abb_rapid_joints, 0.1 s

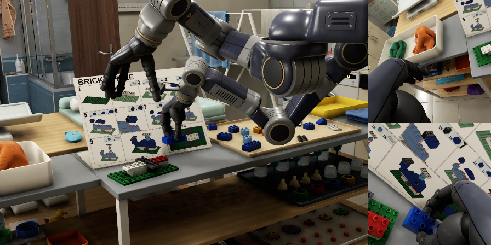R joints -21 45 -18 79 -19 -102 51, 556 -4 90, -1 0 -100, 93 -38 -1, 26, tips 15 26 124, 23 67 125, 6 67 125, -10 43 56, -22 42 51. L joints -24 101 60 115 -74 -112 -83, 400 334 291, 0 0 -100, -100 0 0, 96, tips 15 12 123, 21 -106 124, 4 -106 125, -13 -107 122, -28 -104 102. Torso joints 579. Base. Camera -277 1101 487, 56 -79 -25, -82 -57 -3
T_ROB_R: MoveAbsJ [-21.4,45.1,-18.1,79.4,-18.6,-102.3,51.4], vmax, fine, tool0;
T_ROB_R: g_MoveTo 25.7;
T_ROB_R: Set_thumb [15.3,26.3,124.0];
T_ROB_R: Set_index [23.2,67.1,125.2];
T_ROB_R: Set_middle [6.4,67.0,125.0];
T_ROB_R: Set_ring [-9.9,42.6,55.9];
T_ROB_R: Set_little [-21.7,41.7,51.1];
T_ROB_L: MoveAbsJ [-24.5,101.0,59.5,115.1,-74.4,-112.0,-82.9], vmax, fine, tool0;
T_ROB_L: g_MoveTo 96.0;
T_ROB_L: Set_thumb [15.1,12.0,123.1];
T_ROB_L: Set_index [21.1,-105.7,124.2];
T_ROB_L: Set_middle [4.0,-106.2,125.3];
T_ROB_L: Set_ring [-12.5,-106.9,121.5];
T_ROB_L: Set_little [-28.1,-104.4,102.2];
Set_torso [578.8];
Set_base [0.0,0.0,0.0];

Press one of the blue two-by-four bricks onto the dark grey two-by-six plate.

T_ROB_R: MoveAbsJ [-26.7,50.3,-18.5,70.0,-17.8,-99.2,54.7], vmax, fine, tool0;
T_ROB_R: g_MoveTo 10.8;
T_ROB_R: Set_thumb [18.3,52.3,115.0];
T_ROB_R: Set_index [22.2,54.1,121.2];
T_ROB_R: Set_middle [5.8,53.8,119.9];
T_ROB_R: Set_ring [-10.1,42.1,56.2];
T_ROB_R: Set_little [-21.1,40.9,51.4];
Set_base [-0.1,0.0,0.0];
